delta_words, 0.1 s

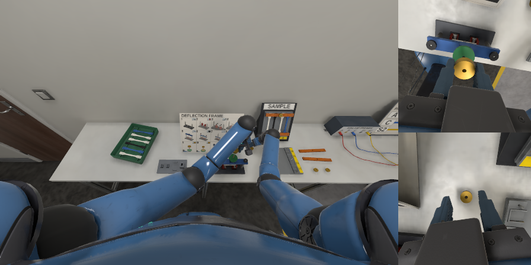R 396 835 499, -8 95 29, 97 0 25, 46. L 202 659 360, 1 100 0, 100 -1 0, 34. Base. Head 0 54. Camera 896, 0 81 59, 100 0 0

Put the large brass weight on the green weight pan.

R down 6 tipaway 0 L right 0 tipaway 0 close 34 B500500500
